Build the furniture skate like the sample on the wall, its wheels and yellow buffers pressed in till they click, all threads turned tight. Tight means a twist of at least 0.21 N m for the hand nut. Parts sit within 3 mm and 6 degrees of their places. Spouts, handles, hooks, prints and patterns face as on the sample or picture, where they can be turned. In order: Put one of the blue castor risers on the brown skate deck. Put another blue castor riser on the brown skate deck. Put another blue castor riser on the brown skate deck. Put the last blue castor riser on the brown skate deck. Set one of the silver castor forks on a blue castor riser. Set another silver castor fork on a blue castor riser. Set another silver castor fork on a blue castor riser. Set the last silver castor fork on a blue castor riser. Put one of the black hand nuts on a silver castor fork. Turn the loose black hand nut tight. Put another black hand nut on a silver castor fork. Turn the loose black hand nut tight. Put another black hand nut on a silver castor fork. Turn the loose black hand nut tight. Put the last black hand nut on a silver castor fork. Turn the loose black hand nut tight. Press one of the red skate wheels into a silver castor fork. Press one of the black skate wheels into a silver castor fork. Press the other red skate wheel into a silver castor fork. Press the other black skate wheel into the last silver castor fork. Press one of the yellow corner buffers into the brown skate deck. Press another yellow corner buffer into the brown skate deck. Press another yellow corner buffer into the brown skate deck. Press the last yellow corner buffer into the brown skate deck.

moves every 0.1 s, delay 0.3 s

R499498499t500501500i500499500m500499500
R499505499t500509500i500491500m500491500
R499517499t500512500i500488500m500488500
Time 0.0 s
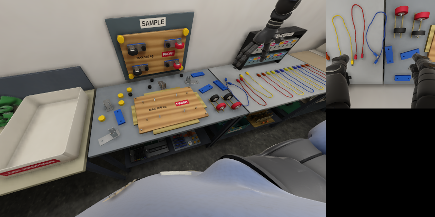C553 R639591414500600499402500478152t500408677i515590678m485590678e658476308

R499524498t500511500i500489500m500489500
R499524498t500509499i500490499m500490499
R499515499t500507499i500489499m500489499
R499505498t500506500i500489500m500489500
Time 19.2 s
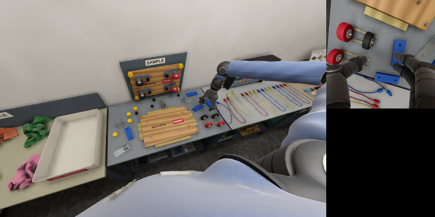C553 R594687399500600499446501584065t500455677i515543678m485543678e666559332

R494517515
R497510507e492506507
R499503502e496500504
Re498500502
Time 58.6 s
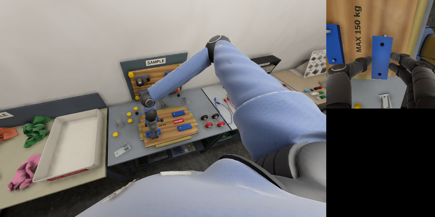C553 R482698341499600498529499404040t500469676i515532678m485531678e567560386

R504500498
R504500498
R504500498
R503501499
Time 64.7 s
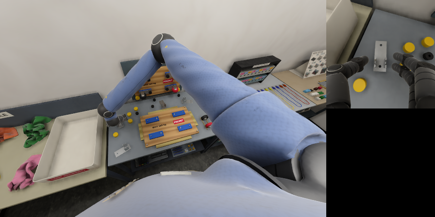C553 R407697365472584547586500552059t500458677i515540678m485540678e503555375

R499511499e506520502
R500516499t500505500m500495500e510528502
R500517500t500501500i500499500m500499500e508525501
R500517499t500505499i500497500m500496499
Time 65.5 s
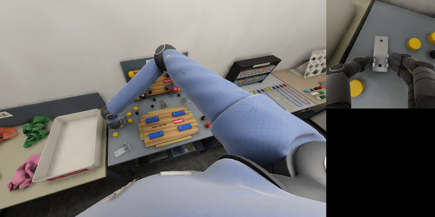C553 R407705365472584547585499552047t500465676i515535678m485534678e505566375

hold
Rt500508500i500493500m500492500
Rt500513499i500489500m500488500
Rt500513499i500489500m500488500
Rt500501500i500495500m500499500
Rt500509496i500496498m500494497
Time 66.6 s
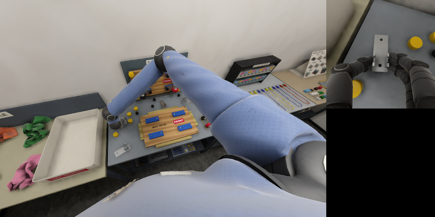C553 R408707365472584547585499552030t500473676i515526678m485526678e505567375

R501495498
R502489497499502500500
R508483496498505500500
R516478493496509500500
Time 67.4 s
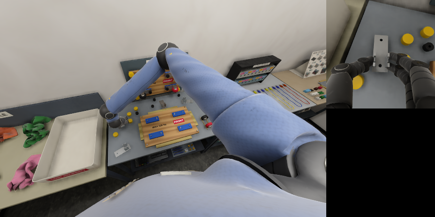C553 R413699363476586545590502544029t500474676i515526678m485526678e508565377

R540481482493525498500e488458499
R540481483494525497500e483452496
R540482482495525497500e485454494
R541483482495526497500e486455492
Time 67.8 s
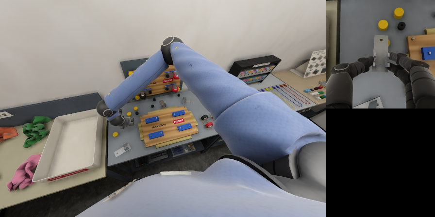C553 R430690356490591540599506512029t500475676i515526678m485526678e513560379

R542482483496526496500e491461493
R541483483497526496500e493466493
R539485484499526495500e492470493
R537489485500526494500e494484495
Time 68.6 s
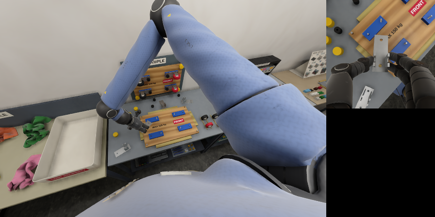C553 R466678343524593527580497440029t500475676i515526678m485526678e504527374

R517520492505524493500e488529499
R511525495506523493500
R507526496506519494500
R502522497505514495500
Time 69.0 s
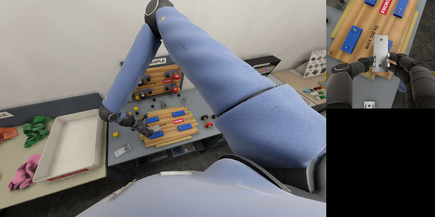C553 R477682339541589520552495415029t500475676i515526678m485526678e499528373

R500515498503509497500
hold
hold
hold
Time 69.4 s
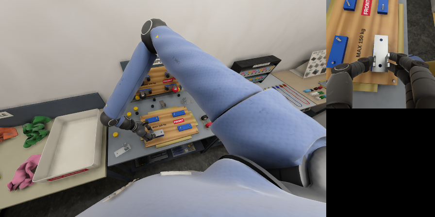C553 R480693337552584514528499404029t500475676i515526678m485526678e494542371

hold
hold
hold
hold
R498499500500500499500
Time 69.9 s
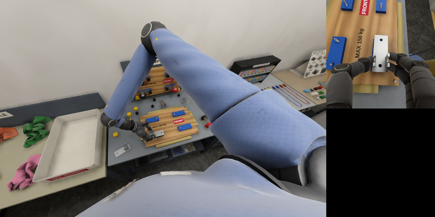C553 R480694337553584514527499404029t500475676i515526678m485526678e494544371

R497500502500500498500
R496501503499500497500
R496501502499500497500
R498502501
R499504500
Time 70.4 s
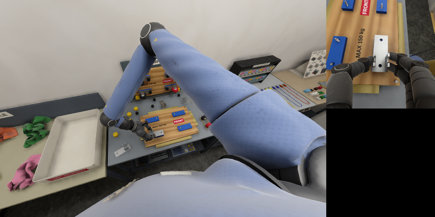C553 R479694338554583513527498404029t500475676i515526678m485526678e493544371

R500504499
R500504499
R500504499
R499505499
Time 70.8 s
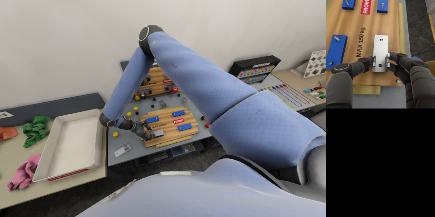C553 R479696339556582513527497404029t500475676i515526678m485526678e492546370

R499505499
R499504499t500522492i500481493
R500502499
hold
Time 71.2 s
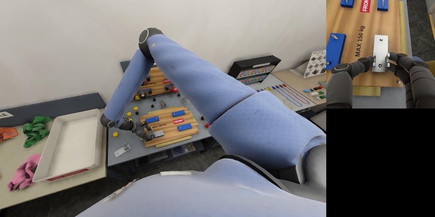C553 R479698339556582513527497404029t500475676i515526678m485526678e491549370

hold
R499501499t500519493i500484494m500483494
R499502499t500508498i500493498m500493498
R500501499t500499500i500501500m500501500
R500500499t500498500i500502500m500502500
R500498499t500497500i500503500m500503500
R500493499t500496500i500504500m500503500
R499479499t500489500i500510500m500510500e503481502
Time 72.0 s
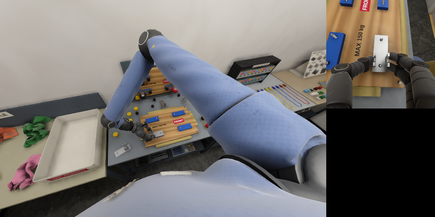C553 R479699339556582513527497404031t500473676i515527678m485526678e491550370

R500467501499499501500t500488500i500511500m500511500e502464499
R505468513497492503500e512456503
R511475528496485505500
R515485538495481506500t500498500
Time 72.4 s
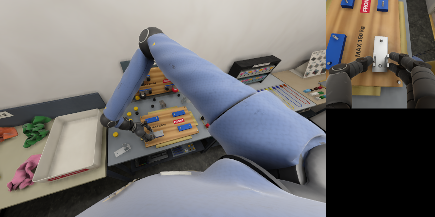C553 R479696339556582513527497404041t500468676i515532678m485531678e491546370

R516492542495478506500
R516494543495477506500
R515494543497476506500e544477511
R516494542498476505500e543478509
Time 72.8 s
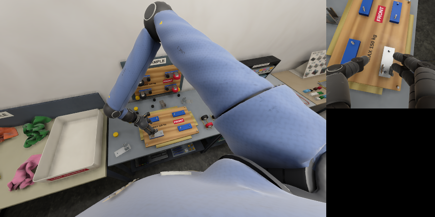C553 R483686350547586518545494411058t500459676i515540678m485540678e501529373

R515494541499476505500e545481508
R515494541500476504500
R516495542501476503500
R515496543502476503500
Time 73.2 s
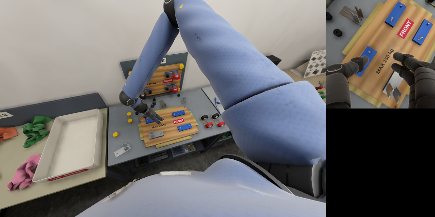C553 R489684369532591527574494433059t500458676i515540678m485540678e519519377

R515497542503476503500e551492504
R515499542504476502500e553497504
R514500542505476502500e563509505
R512506540506476501500e567519505
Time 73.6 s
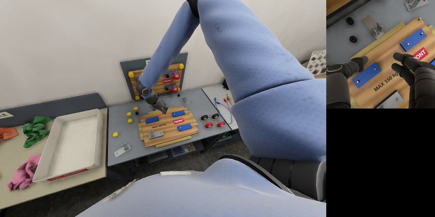C553 R495682388515592536593498464059t500458676i515540678m485540678e539513380

R511513537507476501500e566530504
R508520530508478501500e565542503
R505525520508480500500e561550501
R503524509507484500500e549549499
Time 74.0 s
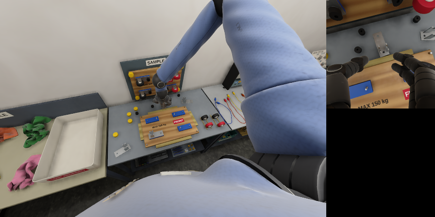C553 R500684407499590544600502499059t500458676i515540678m485540678e562514382

R501518502505489500500e538539497
R500510499503494501500e524523497
R498503498501498501500e509511499
hold
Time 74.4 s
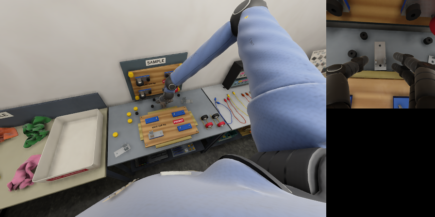C553 R502693417485585551596500528059t500458676i515540678m485540678e585532382

hold
hold
hold
hold
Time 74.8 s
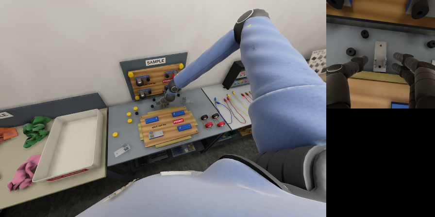C553 R502696417482584552594499533059t500458676i515540678m485540678e590537381

R499499498
hold
hold
hold
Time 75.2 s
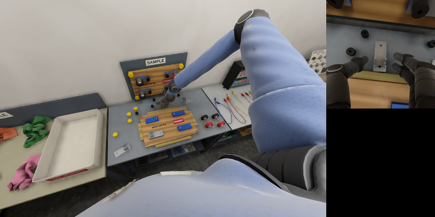C553 R502696417482584552594500533059t500458676i515540678m485540678e590537381

R500505498t500505500i500495500m500495500e510516499
R501512498e519529497
R501517498e520535496
R500518499t500504500i500495500m500496500
R500516499t500506499i500496499m500496499e515530496
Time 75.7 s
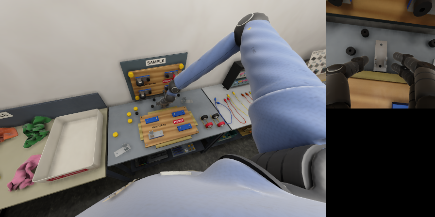C553 R503698417482584552594500533055t500460676i515539678m485538678e592540381

R499512498t500502500i500497500m500498500e517528495
R500507499t500508498i500494499m500494499
R499500500t500499501i500501501m500501501
Ri500501501m500501501
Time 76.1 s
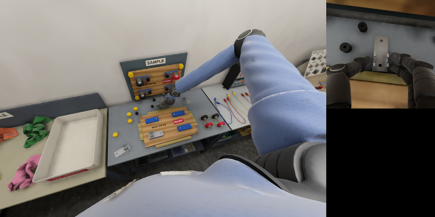C553 R503706416482584551594500533044t500466676i515533677m485533677e598553380

Rm500502501
hold
hold
hold
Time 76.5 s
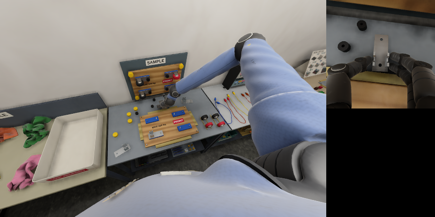C553 R503707417482584552594500533043t500467677i515532678m485533678e600556379

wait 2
Rt500509500i500491500m500491500
Rt500513500i500487500m500488500e509509497
Rt500512500i500487500m500488500
Rt500505498i500496498m500496498
Rt500514494i500491496m500491496
Rt500523489i500484493m500484493
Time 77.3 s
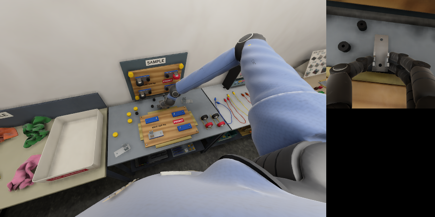C553 R503707417482584552594500533032t500472677i515527679m485527679e601557379

Rt500524490i500482494m500483494e505504499
Rt500524490i500480493m500481493e507508497
R500494499e514512494
R501487498499502502500e521511491
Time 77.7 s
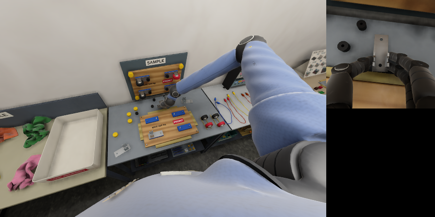C553 R503707417482584552594500533029t500474676i515526678m485526678e602558378

R502480496497506505500m500481494e524508489
R502475494495512509500
R503474491493518513500
R504475490491523515500
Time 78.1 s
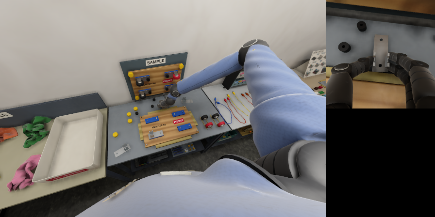C553 R503705416482584551595501532029t500474676i515526678m485526678e607562376

R505479488489525517500
R505482489489527517500
R506483488488527517500e521502487
R505483489488527516500e520499489
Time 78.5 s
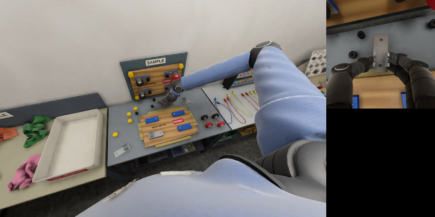C553 R504695413479586547598520506029t500474676i515526678m485526678e617562371

R505484488487528516500e521501488
R505485488487528516500e521503487
R505485488487528515500
R506485488486528514500
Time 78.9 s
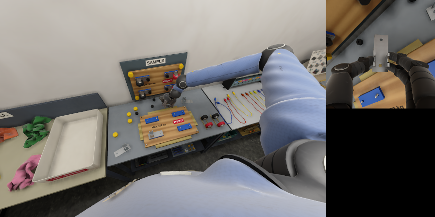C553 R507688409475588541583541462029t500475676i515526678m485526678e627563366

R505484489486528513500
R505484489486528513500
R505484488485529513500e515499488
R506485489485529512500e515497489
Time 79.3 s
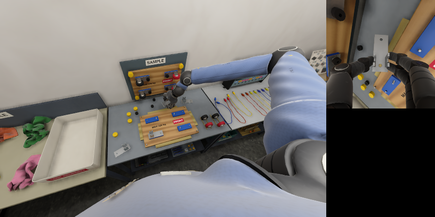C553 R509682404471590534548544424029t500475676i515526678m485526678e635563361

R506487490485528511500e514499489
R507490490484528511500e514501488
R508491492484529510500
R509494494484529510500
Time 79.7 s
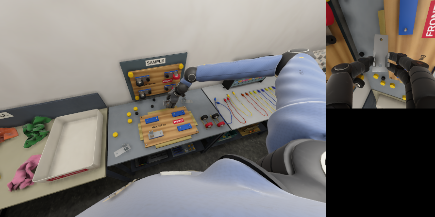C553 R512676399468591527503530405029t500475676i515526678m485526678e641563357

R510497494484529509500
R511499495483528508500
R512501497483528508500e512503488
R512503499483529508500e512502488
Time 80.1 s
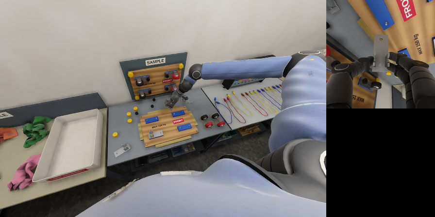C553 R515672396464591520458504409029t500475676i515526678m485526678e647563352

R514506500483529507500
R515507500482528506500
R515508500482528506500
R515509501482529505500
